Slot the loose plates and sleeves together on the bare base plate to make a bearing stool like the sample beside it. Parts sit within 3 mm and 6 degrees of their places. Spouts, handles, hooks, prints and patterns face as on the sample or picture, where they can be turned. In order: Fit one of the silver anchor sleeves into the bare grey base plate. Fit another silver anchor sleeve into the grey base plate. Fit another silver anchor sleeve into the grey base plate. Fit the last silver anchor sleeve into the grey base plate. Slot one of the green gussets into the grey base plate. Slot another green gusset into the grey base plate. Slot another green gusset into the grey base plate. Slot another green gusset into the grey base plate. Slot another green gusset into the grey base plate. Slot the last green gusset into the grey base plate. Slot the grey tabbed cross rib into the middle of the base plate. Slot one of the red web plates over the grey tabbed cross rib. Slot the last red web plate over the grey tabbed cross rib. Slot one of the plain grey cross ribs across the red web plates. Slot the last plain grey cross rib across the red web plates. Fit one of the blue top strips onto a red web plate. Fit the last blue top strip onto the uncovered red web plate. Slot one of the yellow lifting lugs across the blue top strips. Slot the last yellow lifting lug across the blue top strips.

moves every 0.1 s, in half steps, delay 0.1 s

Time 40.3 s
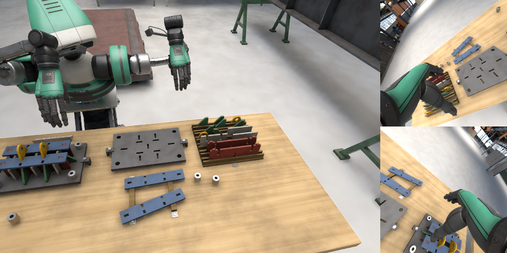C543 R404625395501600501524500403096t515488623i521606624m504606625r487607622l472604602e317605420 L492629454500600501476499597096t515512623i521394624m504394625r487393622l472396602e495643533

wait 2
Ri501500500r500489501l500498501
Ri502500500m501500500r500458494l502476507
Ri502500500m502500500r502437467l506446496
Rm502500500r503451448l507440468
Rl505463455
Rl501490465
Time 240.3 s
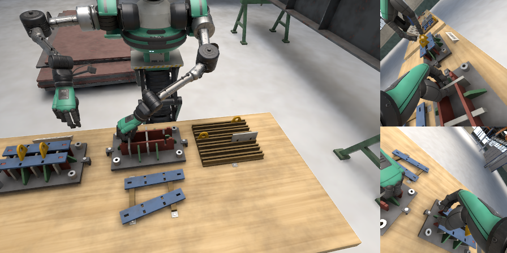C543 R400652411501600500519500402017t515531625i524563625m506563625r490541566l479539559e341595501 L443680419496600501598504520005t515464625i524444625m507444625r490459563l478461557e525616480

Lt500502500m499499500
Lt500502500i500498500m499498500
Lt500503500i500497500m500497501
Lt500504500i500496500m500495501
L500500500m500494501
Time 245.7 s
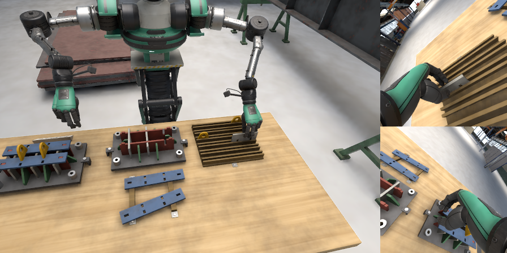C543 R400652411501600500519500402017t515531625i524563625m506563625r490541566l479539559e341595501 L574685435501600496480504598016t515468625i523437625m507438625r490460566l479461559e589602536

Lt500494500i500504500m500505500
Lt500494499i500504500m500505500
Lt500500499i500504500m499500500
Lt500498499i500501500m500501499
Lt501487496i499503498m499505497r500500499l500500499
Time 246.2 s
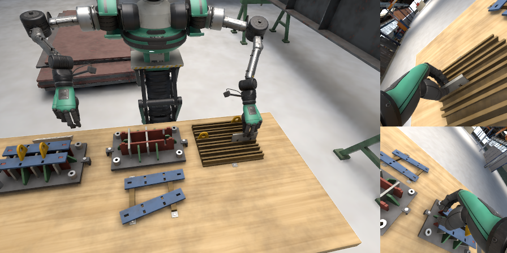C543 R400652411501600500519500402017t515531625i524563625m506563625r490541566l479539559e341595501 L574685436501600496480504598005t515463625i524443626m506443626r490460566l479461559e589602536

Lt502478493i499507497m500509496r500500497l501500497
Lt503473489i498511495m499512494
Lt503475489m499513494r500500497l501499497
L500498500t503476490r500500497
L500486500l500500498
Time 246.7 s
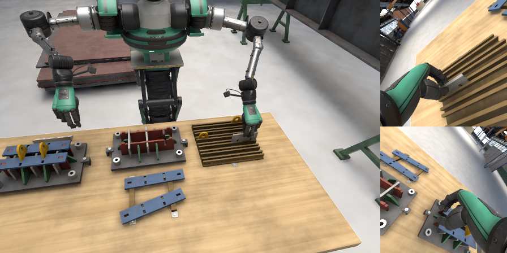C543 R400652411501600500519500402017t515531625i524563625m506563625r490541566l479539559e341595501 L574685436501600496480504598002t515460624i523443625m506443625r490460563l479461556e589602536

L500472500r500500497l500500498
L494448498
L486432499498502500500r500499497l500499498
L472426498498508500500
L456438497500516500500
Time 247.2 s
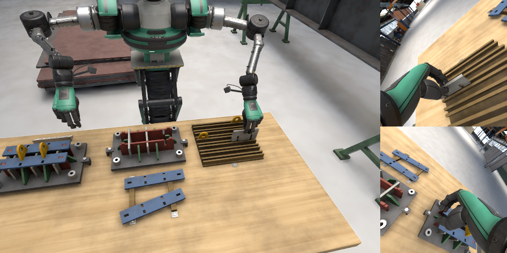C543 R400652411501600501519500402017t515531625i524563625m506563625r490541566l479539559e341595501 L573678435501600496481504598002t515460625i523443625m506443625r490460559l479460553e589600538

L444456494500526500500r499499499l500499499
L440472494500534500500e499488488
L432480493500540500500
L422480491500542500500r500499499
L416482492500540500500
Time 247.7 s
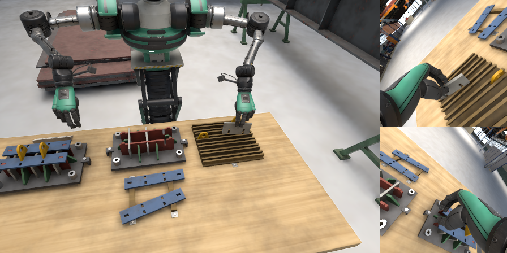C543 R400652411501600500519500402017t515531625i524563625m506563625r490541566l479539559e341595501 L560668434501600496504504600002t515460625i523443625m506443625r490459557l478458552e589597537

L418480492500540500500
L418480492500540500500
L418478492500540500500
L418480492500540500500
L418478492500540502500e485494455
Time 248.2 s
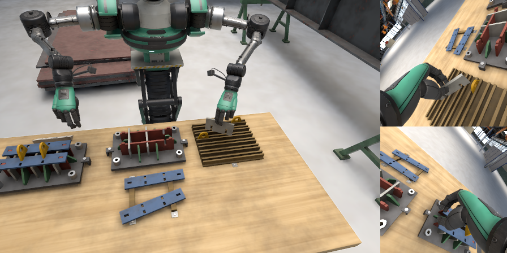C543 R400652411501600501519500402017t515531625i524563625m506563625r490541566l479539559e341595501 L537663432500600496541504591002t515460625i523443625m506443625r490458556l478458551e587598527

L416480492502540502500e483492453
L416478492500538500500
L418480492500538500500
L418480492500540500500
L418480492500540500500
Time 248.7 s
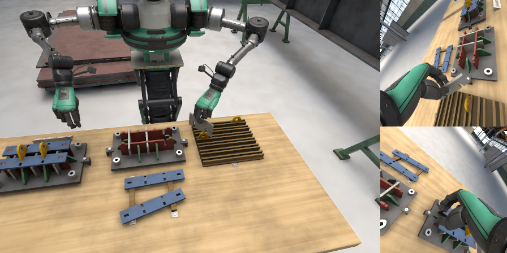C543 R400652411501600500519500402017t515531625i524563625m506563625r490541566l479539559e341595501 L516659429498600497570503572002t515460625i523443625m506443625r490458556l478458551e581597514

L416478492500540500500
L418480492500540500500e460500443
L418480492500540502500e456500443
L422480493500540502500t502476490r500499499l500500499
L426484493500538500500
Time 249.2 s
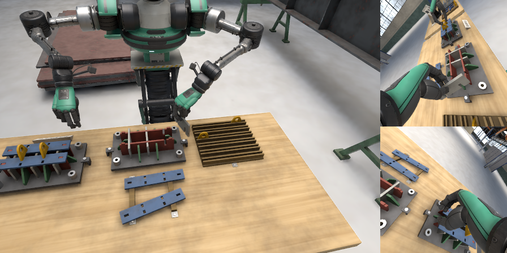C543 R400652411501600500519500402017t515531625i524563625m506563625r490541566l479539559e341595501 L498655427497600498589503546002t515460625i523443625m506443625r490458556l478458551e573598502

L440488494500536500500
L454500497500532500500
L462520497500520500500
L466540498
L478542498
